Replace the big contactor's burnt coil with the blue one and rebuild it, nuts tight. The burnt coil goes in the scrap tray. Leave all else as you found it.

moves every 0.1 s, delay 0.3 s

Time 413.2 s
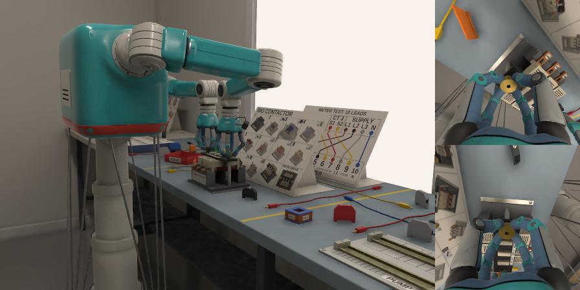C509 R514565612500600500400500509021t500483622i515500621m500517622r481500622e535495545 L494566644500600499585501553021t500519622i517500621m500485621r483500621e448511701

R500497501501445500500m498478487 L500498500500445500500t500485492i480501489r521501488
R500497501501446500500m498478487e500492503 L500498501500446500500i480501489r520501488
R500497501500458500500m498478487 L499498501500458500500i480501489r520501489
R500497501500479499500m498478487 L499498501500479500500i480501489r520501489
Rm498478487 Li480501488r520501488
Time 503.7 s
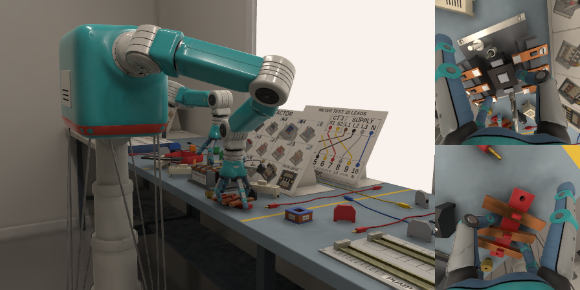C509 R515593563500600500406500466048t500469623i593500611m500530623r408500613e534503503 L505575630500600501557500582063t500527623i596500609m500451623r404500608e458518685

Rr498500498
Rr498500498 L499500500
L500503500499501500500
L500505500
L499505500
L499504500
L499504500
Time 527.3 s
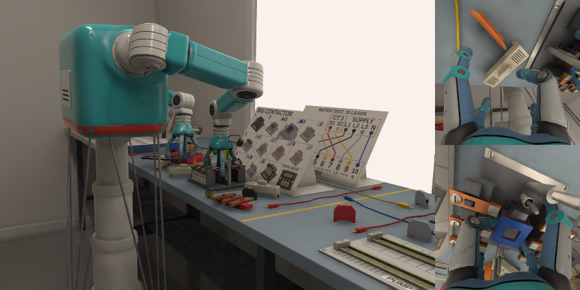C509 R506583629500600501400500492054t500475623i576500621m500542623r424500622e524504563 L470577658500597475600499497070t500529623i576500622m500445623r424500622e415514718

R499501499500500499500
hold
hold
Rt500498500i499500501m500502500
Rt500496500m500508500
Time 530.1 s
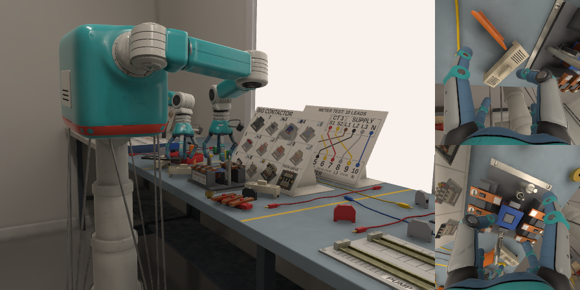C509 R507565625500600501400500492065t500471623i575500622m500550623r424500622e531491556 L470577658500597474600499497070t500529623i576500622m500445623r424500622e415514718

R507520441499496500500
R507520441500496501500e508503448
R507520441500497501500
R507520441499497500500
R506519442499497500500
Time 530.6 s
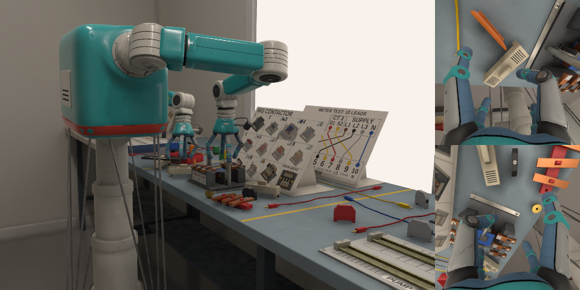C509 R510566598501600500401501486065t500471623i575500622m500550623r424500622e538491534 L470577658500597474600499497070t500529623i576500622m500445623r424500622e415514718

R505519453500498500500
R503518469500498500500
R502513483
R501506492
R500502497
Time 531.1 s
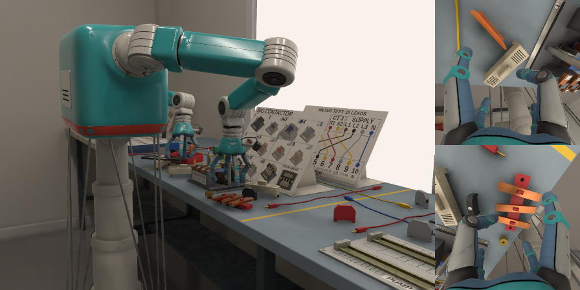C509 R514579566500600501402500481065t500471623i575500622m500550623r424500622e536493504 L470577658500597475600499497070t500529623i576500622m500445623r424500622e415514718

hold
hold
R500506500t500499500i510500495m500498500r490500494
R500514500i521500486m500489500r480500487
R500518499m500487500
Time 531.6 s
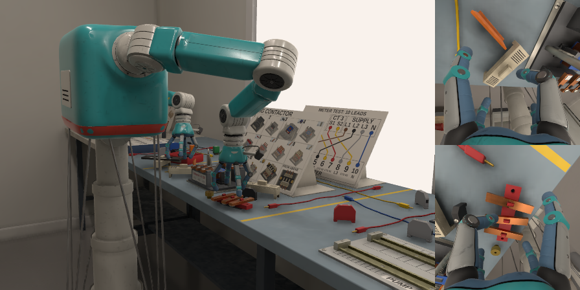C509 R515582563500600500402500480065t500471623i575500622m500550623r424500622e536494503 L470577658500597475600499497070t500529623i576500622m500445623r424500622e415514718

R500518500m500488500
R499517500500494499500m500488500
R500514500500488499500t500503499i502500499m500496499
R500507500500491500500t500510497i498500502m500488497r503500502
R499501500t500500501i501500500m500499500r499500499
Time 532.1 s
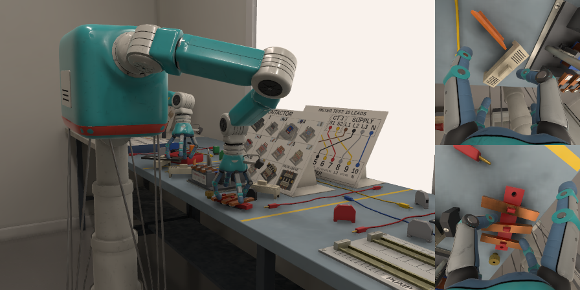C509 R515590563500600500402500479054t500470623i595500610m500538623r405500610e535500505 L470577658500597475600499497070t500529623i576500622m500445623r424500622e415514718

R499499499t500506499i498500502m500489498r501500501
Rt500494502i501500499m500501502r498500498
Rt500502500m500499501
Rt500508501m500494502
Rm500489501r499500499
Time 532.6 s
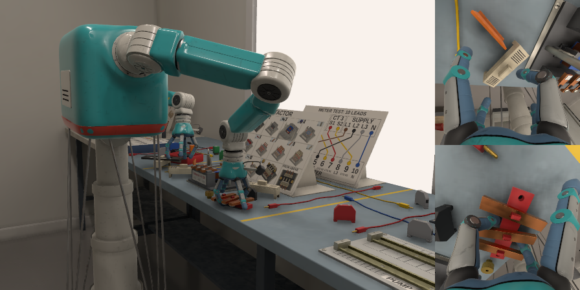C509 R515594563500600500405500469039t500475622i595500609m500528622r405500609e535501506 L470577658500597475600499497070t500529623i576500622m500445623r424500622e415514718

Rt500504500
Rt500502498m500496497
Rt500509494i499500500m500488492r502500502
Rt500511494i496500503m500486492r504500503
Rt500507497i494500505m500491496r505500504
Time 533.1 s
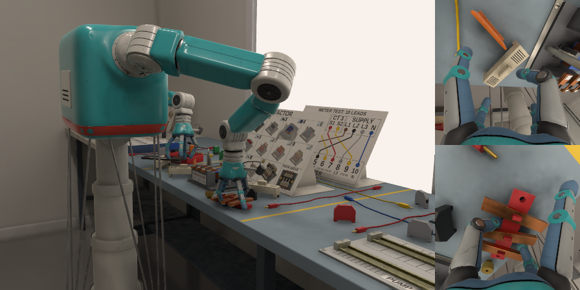C509 R515593563500600500405500469029t500480624i594500610m500523624r404500608e535501505 L470577658500597475600499497070t500529623i576500622m500445623r424500622e415514718

Rt500508497i495500504m500489496r505500504
Ri497500502r505500504
Rr505500504
Ri498500501r506500504
Ri498500501r506500504
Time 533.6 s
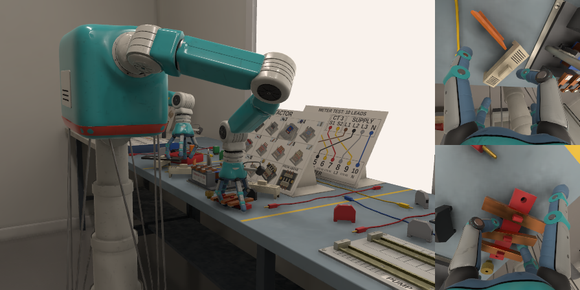C509 R515594563500600500405500469028t500480622i587500616m500522622r408500612e535501506 L470577658500597475600499497070t500529623i576500622m500445623r424500622e415514718

Rt500508497i497500502m500488495r506500503
Ri496500502r506500503
Rr505500503
Rr508500504
Ri488500505r512500505
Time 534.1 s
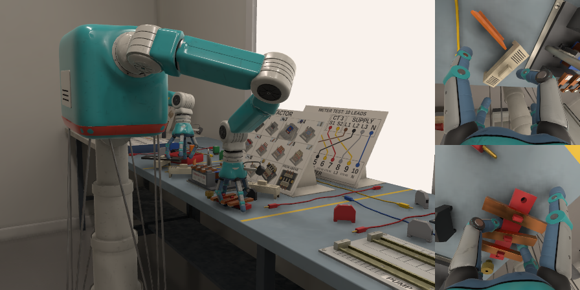C509 R515594563500600500405500469027t500481622i584500618m500522622r417500618e535501506 L470577658500597475600499497070t500529623i576500622m500445623r424500622e415514718

Rr512500505
Ri488500505r512500504
Ri488500504r512500504
Ri488500504r512500503
Ri487500503r513500503
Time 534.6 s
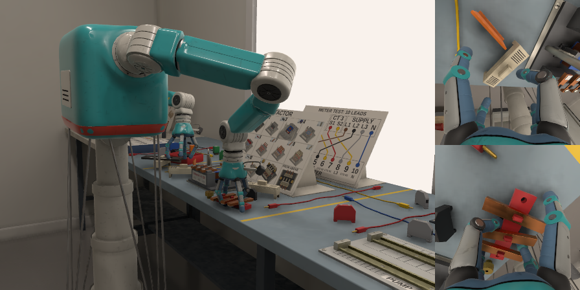C509 R515594563500600500405500469027t500481622i572500623m500522622r430500624e535501506 L470577658500597475600499497070t500529623i576500622m500445623r424500622e415514718

Ri487500503r513500502
Ri487500502r513500502
Ri487500502r513500502
Ri487500502r513500501
hold
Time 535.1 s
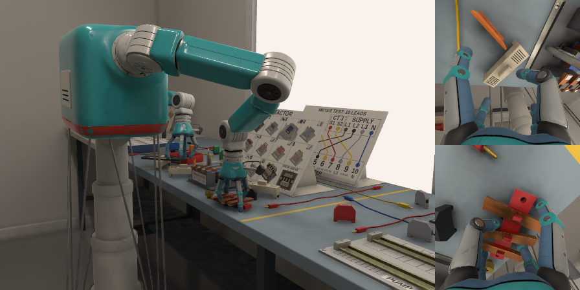C509 R515593563500600500405500469028t500481623i561500627m500522622r441500627e535501505 L470577658500597475600499497070t500529623i576500622m500445623r424500622e415514718

hold
hold
R500500499
R499493500
R499482500
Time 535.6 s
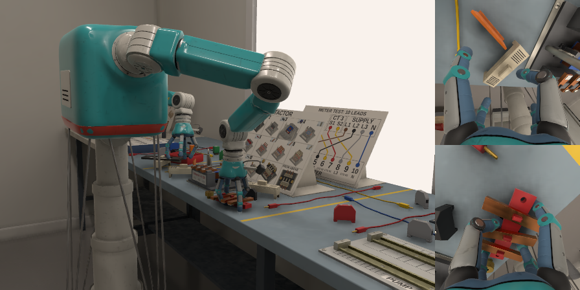C509 R515593563500600500405500469028t500481623i556500628m500522622r447500627e535501505 L470577658500597475600499497070t500529623i576500622m500445623r424500622e415514718

R500466502r505500500
R499453505i496500500r507500500
R496453519500502500500i494500500r508500500
R494460535500505500500i493500500
R492471547500506500500r508500500e506491544
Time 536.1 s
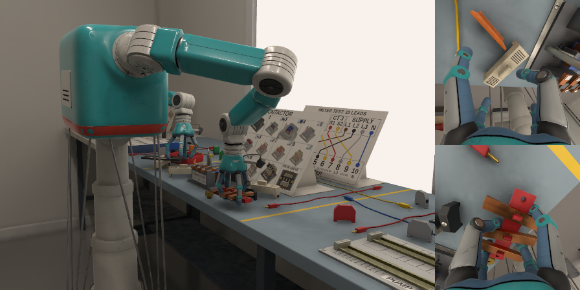C509 R515583564500600500405500469027t500481623i550500629m500522622r451500627e536493504 L470577658500597475600499497070t500529623i576500622m500445623r424500622e415514718

R491478553500506500500i493499500e503496553
R490482554500506500500e500499552
R490482554500507500500e496500551
R490482554500507500500e493499549
R490482554501507500500e489496550
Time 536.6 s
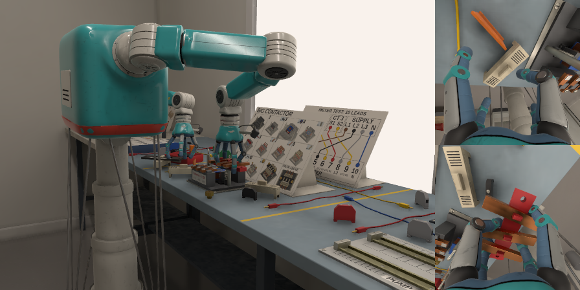C509 R512567586500600500402500478027t500481623i548500629m500522622r452500627e539488527 L470577658500597475600499497070t500529623i576500622m500445623r424500622e415514718

R491482553501507500500
R491485552501506500500
R491500547500506500500
R493515538500505499500
R496521521
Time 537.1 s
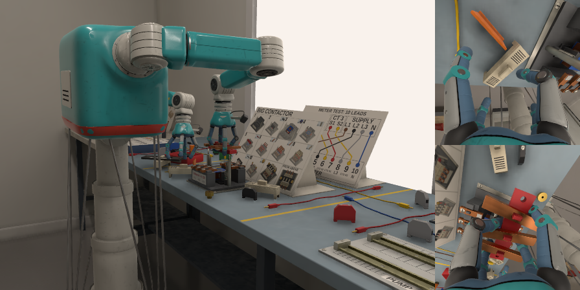C509 R507559613500600500401500490027t500481623i548500629m500521622r452500627e534487548 L470577658500597475600499497070t500529623i576500622m500445623r424500622e415514718

R498520506
R499512499501500500500
R499505499
hold
hold
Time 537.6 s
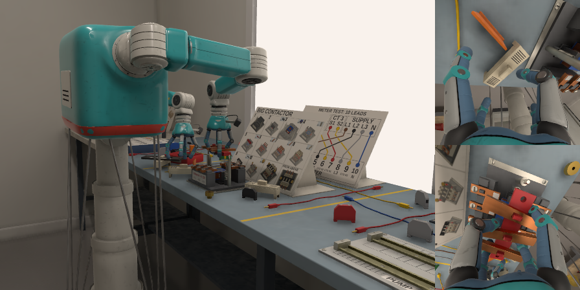C509 R505566629500600499400500496027t500481623i547500629m500521622r452500627e526494563 L470577658500597475600499497070t500529623i576500622m500445623r424500622e415514718

hold
Ri493500500r508500500 Li521500487m500503500r479500487
R500498499i491500500r509500500 L499501500m500511500
R500498499500499500500i490500500r510500500 L499504500m500511500
R499499499499499500500 L500505499m500511500
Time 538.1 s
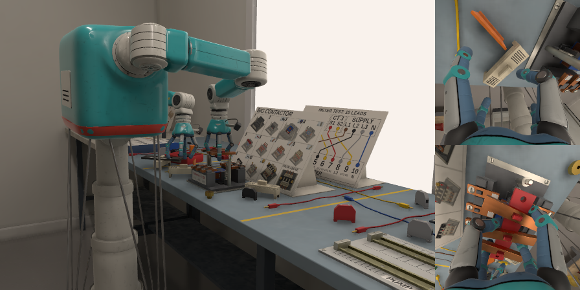C509 R505568629500600500400500496027t500481623i547500629m500521622r452500627e526495563 L470577658500597475600499497070t500529623i579500620m500445623r421500620e415514718

R499499499499499500500i490500500 L500504499m500512500
R499499499 L499504500m500512500
R499499499500499499500 L499504500m500512500
R499499499500498499500 L500504500t500497500m500504499
L500504500t500500501m500502500
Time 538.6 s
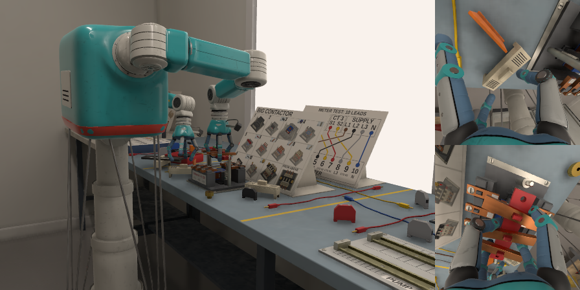C509 R505569629500600499400500495027t500481623i547500629m500521622r452500627e526495563 L470580658500597475600499497053t500529623i596500609m500462624r404500609e415515717

R500499500 L499504500t500498500m500506499
L499505499t500490496i498500502m500519494r502500502
R499499499 L499505499t500501500i500500499m500504500r500500499
R498499499 L499504499m500499501
R499500499499500500500 L499504500
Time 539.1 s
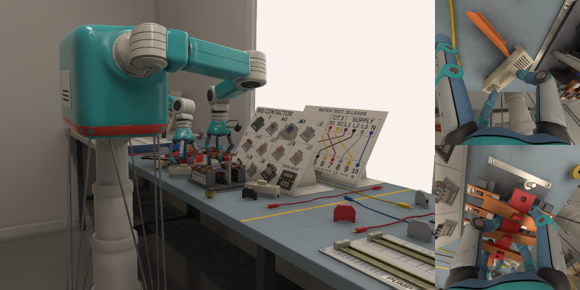C509 R505570629501600499400501493027t500481623i547500629m500521622r452500627e526496563 L470583658500597475600499497039t500525622i596500609m500472622r404500609e415517716

R499501500 Li502500498r498500498
R499502500 Li502500498r498500498
R499502500 Li502500498r498500498
R500503500 Lm500498500
R500503500 Li502500498r498500498
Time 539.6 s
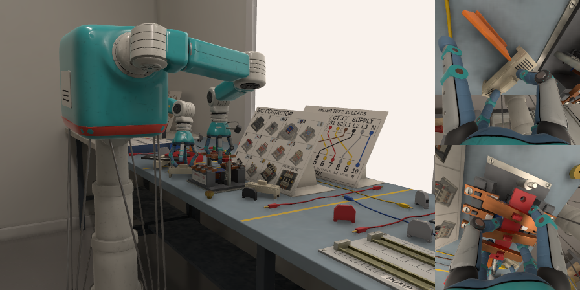C509 R505572629501600498400501493027t500481623i547500629m500521622r452500627e525497564 L470585658500597474600499497042t500528623i593500611m500473623r407500611e414518716

R499503499 Li502500498r498500498
R499503499 Li504500496r498500498
R499503500 L500499499r496500496
R499503500
R499503499 Lm500500501
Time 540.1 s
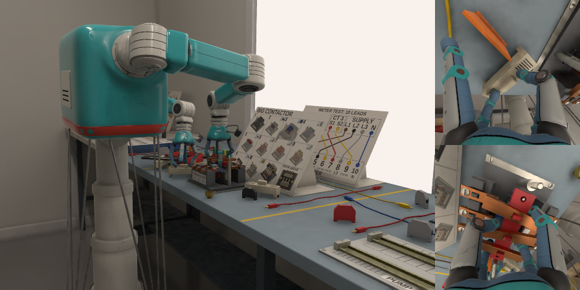C509 R505575629501600498400501493027t500481623i547500629m500521622r452500627e525499564 L470585658500597475600499497044t500528623i592500613m500471623r409500613e414518716

R500503499
R500503500
R499503500 Lm500501500
R499502500
R499500500
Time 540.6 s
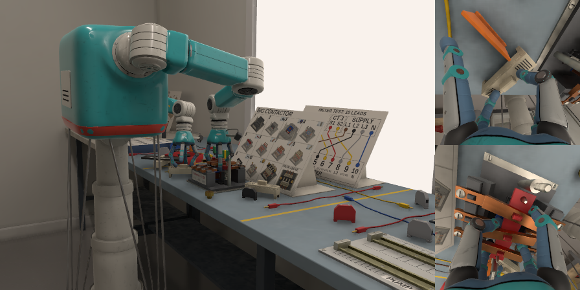C509 R505578629501600498400501493027t500481623i547500629m500521622r452500627e524501564 L470585658500597475600500497044t500528623i592500612m500471623r408500612e415518716

R499500499
hold
R500497500
hold
hold
R499498500
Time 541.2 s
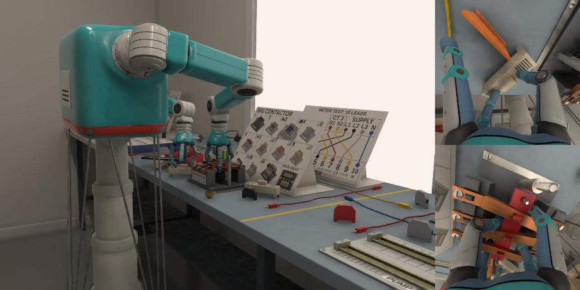C509 R505579629501600498400501493027t500481623i547500629m500521622r453500627e524501564 L470585658500597475600500497043t500528623i592500612m500472623r408500612e415518716

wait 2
R499499499t500506498i495500500m500492497r505500500 Lt500495500m500505500
Rt500502499i498500500m500498499r502500500 Lt500488500m500512500
Rt500499500i499500500m500501500r501500500 Lt500488500m500512500
Rt500498500i499500500m500502500r501500500 Lt500493500m500507500
R500499500t500497500i499500500m500503500 Lt500494496i503500497m500509495r497500497
Rt500495500i502500500m500505500r498500500 Lt500486491i501500499m500521488r499500499
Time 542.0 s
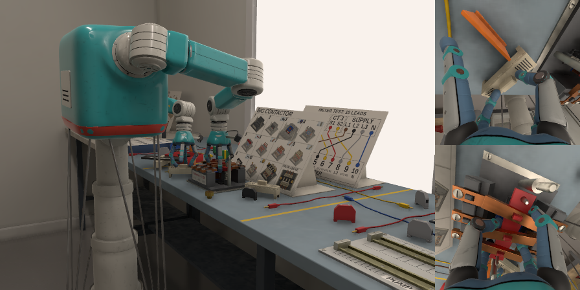C509 R505579629501600498400501493029t500480623i547500629m500522622r452500627e524501564 L470585658500597475600499497031t500521623i592500612m500477623r408500612e415518716

Rt500492500i520500497m500508500r473500495 Lt500479486i498500502m500530480r502500502
Ri542500485m500505500r464500490 Lt500486492i496500503m500520489r504500503
Ri542500483r463500486 Lt500492497i495500504m500512495r504500503
Ri525500488m500501501r476500487 Lr504500503
Ri511500493r487500491 Li496500503r504500503
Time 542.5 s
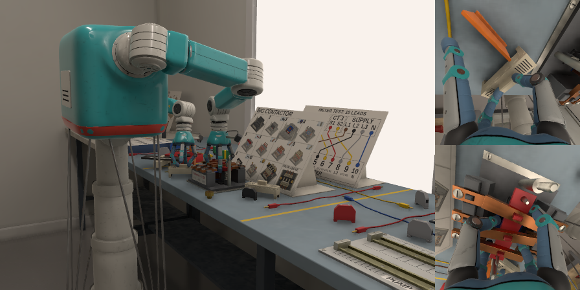C509 R505579629501600498400501493042t500473623i557500628m500528623r439500626e524501564 L470585658500597475600499497024t500518622i590500614m500481622r410500614e415518716

Ri507500494r492500494 Lt500491496r503500502
Ri506500495r495500496 L499496500
L499488500
R499496499r497500498 L499477500
R499485499i503500497 L499462499
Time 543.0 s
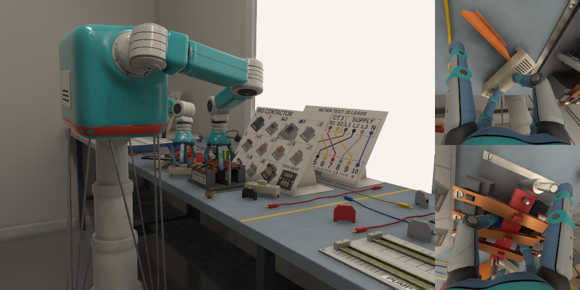C509 R505579629501600498400501493046t500470623i592500612m500530623r408500611e524501564 L470585658500597475600499497025t500519623i585500618m500481622r415500618e414518716

R500472499 L501449498500499500500t500490495m500514493
R504459495501502499500 L508444493500496500500t500488494m500517491
R510455488503505499500i503500497 L517447486500491500500t500486492m500520489
R523470474505511498500 L530460475501484500500t500484491m500522487
R536489461507517497500 L540472468501479500500t500482490m500525485
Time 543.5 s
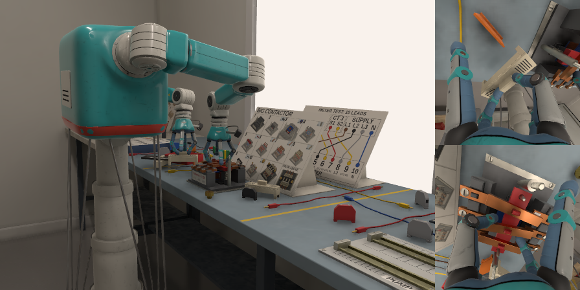C509 R505571628501600498400501493046t500470623i594500611m500530624r404500608e527495562 L471567658500597475600499499025t500519623i584500618m500481622r418500619e417508719

R540499454509520498500e522494439 L545479465500477500500t500481489m500528482
R540501454509521498500 L543485466499477500500
R539501455509520498500 L534508473499481499500
R538505456509519499500 L523528481499486499500
R534517462509517499500 L511532490
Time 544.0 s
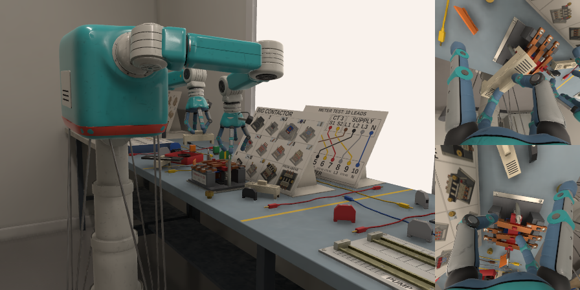C509 R522561611506599510402504521046t500470623i594500611m500530624r404500609e538489535 L490550643508597477595499532024t500518622i584500618m500481622r418500619e441506709

R526528471507513500500 L503524497
R513529484503506500500 L499513501
R503522495 L499505501
R499513499 L499501501
R499506500500501500500
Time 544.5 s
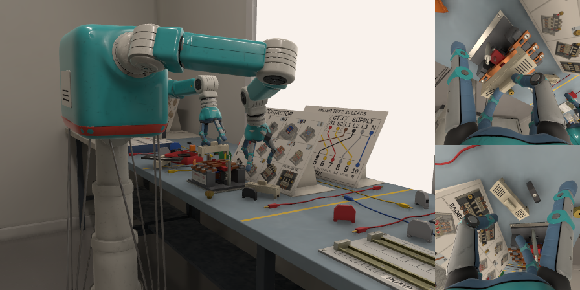C509 R539568592512597522413500549046t500470623i594500611m500530624r404500609e538493512 L499561636512597478588500547024t500518622i584500618m500481622r418500619e445514702

hold
hold
hold
Rt500501500i503500498m500497499
R500501500i502500498m500499500 L499499499
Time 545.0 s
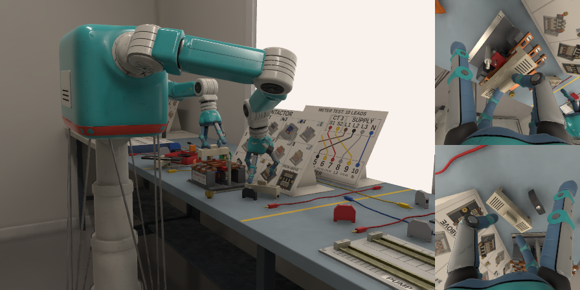C509 R540576591513597522414500551046t500470623i594500611m500530624r404500609e537497512 L499563636512597478588499547024t500518622i584500618m500481622r418500619e445515702

R500503500i503500497
R499505500i501500499 L499500499
R499505500i501500499
R499504500 L499500500
R499504500 L499500500500501499500
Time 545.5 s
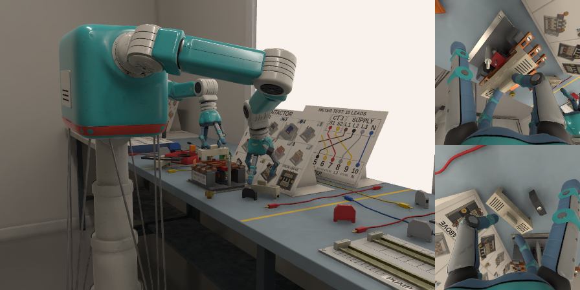C509 R540577591513597522414500551045t500471623i596500609m500529623r404500609e537499512 L499564636512597478588499547024t500518622i584500618m500481622r418500619e445515702

R499504500 L499500500
R499504500 L499500499
R499504499 L499500499
R499505499 L499500499
R499505500 L499500500
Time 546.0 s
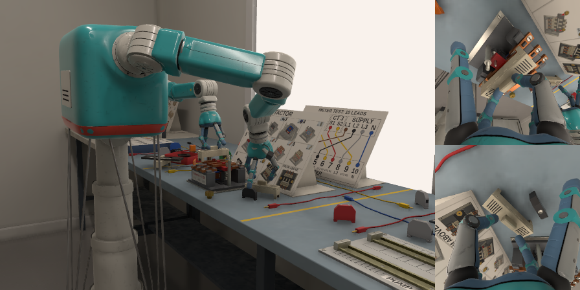C509 R540580591513597522414500551045t500471623i596500609m500529624r404500609e537500513 L499564636513597478589499546024t500518622i584500618m500481622r417500619e444515702

R499504500 L499500500
R499504500 L499500500
R500504499 L499500499
L499502499
L500503500
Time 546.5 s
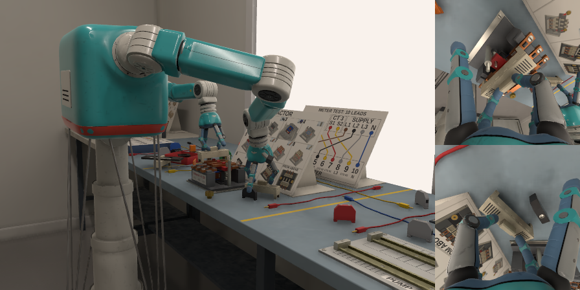C509 R540584591513597522414500551045t500471623i596500608m500529624r404500609e536503513 L499565636513597478589499546024t500518622i584500618m500481622r417500619e444516702

R500500499500500499500 L500504500
L500504500
Rm500499500 L499503499
L499503499
L499504500500499500500
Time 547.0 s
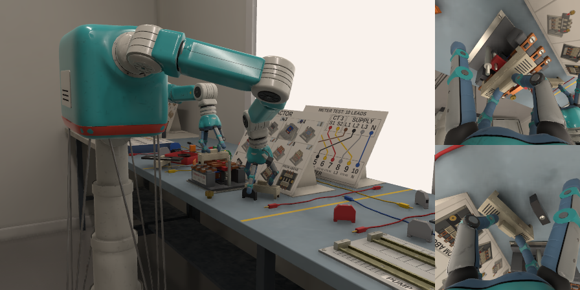C509 R540584592513597523414500550044t500471623i596500608m500529623r404500609e536503513 L499568636513597478589499546024t500518622i584500618m500481622r417500619e444517702

L500504500500498500500
L500504500
L500503500499499500500
L499502500
R500499500500500500500 L499499500501500500500
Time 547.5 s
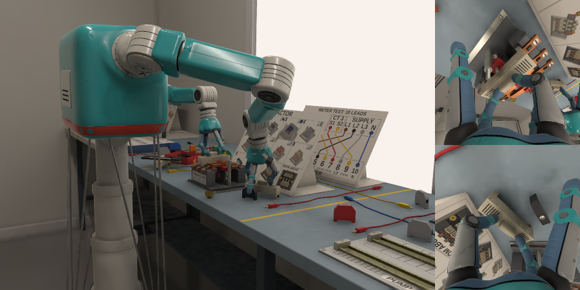C509 R540584592513597523414500551044t500471623i596500608m500529623r404500609e536503513 L499570636513597478588499548024t500518622i584500618m500481622r417500619e443518702

hold
hold
hold
hold
hold
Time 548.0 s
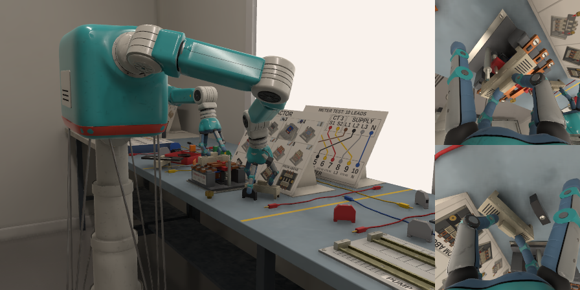C509 R540584592513597523414500550044t500471623i596500608m500528623r404500609e536503513 L499570636514597478588499548024t500519622i584500618m500481622r417500619e443518702

R499500499 L499499500
hold
R499501499
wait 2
Rt500508500m500492500 Lt500490495m500515493r499500499
Rt500512500m500488500 Lt500499500m500501500r499500500
Rt500512500 Lt500501500m500499500
R500501499t500505499m500495499 Lt500502500m500497500r499500499
Rt500510494i496500503m500485492r502500502 Lt500503500m500496500
Rt500517489i495500504m500474484r505500504 Lt500506500i503500498m500493501r496500497
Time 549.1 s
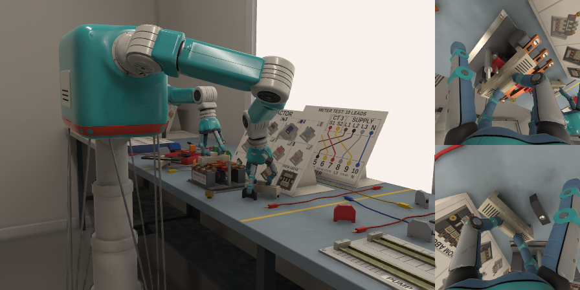C509 R540584592513596523414500551030t500479623i596500608m500522623r404500609e536503513 L499570636514597478588499548026t500520623i584500618m500481622r418500620e443518702

Rt500519488i495500504m500471481r507500505 Lt500508500i507500494m500491501r491500494
Rt500520489i495500504r506500505 Lt500508500m500490501r489500492
Ri495500504r505500504 Lt500504501i505500496m500490502r490500493
Ri494500504r506500504 Lt500501500i505500496m500492502
R499494499i494500504 L499493500t500499500i510500492m500493502
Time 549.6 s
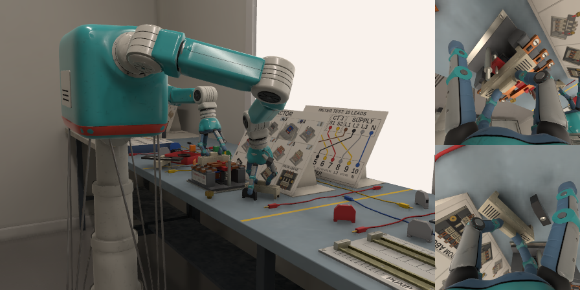C509 R540584591513597523414500551024t500482622i591500612m500519622r410500614e536503513 L499570636514597478588499548041t500528623i587500616m500474622r410500614e443518702

R499485500i494500504r504500503 L499483500t500499500r497500497
R499468501t500517491i494500503m500475486r505500503 L495476505500502500500i507500494m500500501
R498452501t500511495i494500503m500483492r505500503 L485477516502506500500m500503500
R492445508499493500500t500512495i494500503m500481491r502500501 L476486529504509500500m500504499
R480449519498481501500t500515493i495500502m500478488r501500501 L468500538505512500500m500503499
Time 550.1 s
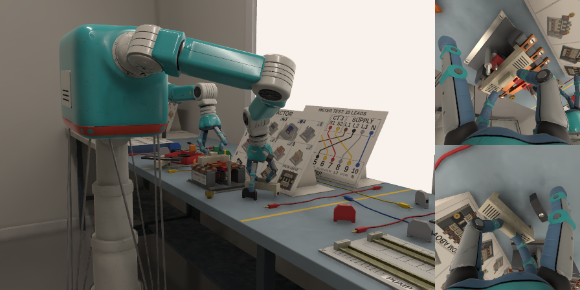C509 R540578591513597522414500551024t500482622i583500618m500519622r416500618e537499512 L498565637513597478588499547049t500529623i595500610m500467624r405500609e443515703

R469459530497470501500t500517491i496500502m500476486r501500501 L465508542506514500500
R462469537498463501500t500520489m500473484r501500500 L464510544506515500500
R458474540500459501500t500520488m500472482r498500498 L464510544506515501500m500501500
R457476540501458501500t500521488 L464510543506514501500
R461490536502462500500r501500500 L464510543506514501500
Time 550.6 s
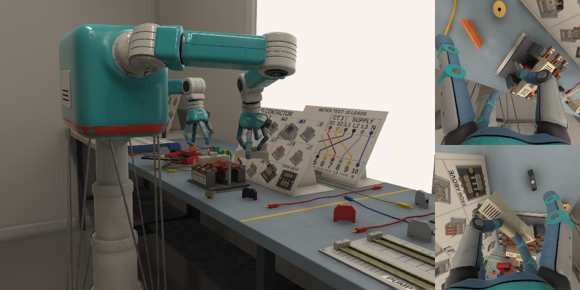C509 R528554603503597523401500512024t500481622i576500621m500519622r419500620e539486522 L482564658509598484597495526045t500529623i595500609m500470623r404500608e425509716

R469514529503470500500r504500502 L465510543505515501500
R480529518502480501500e494520522 L465510543505515502500
R492529507r505500502e496517510 L465510543505515502500
R498521501501498500500e498512503 L465510543505514502500
R499510499 L465509542505514502500
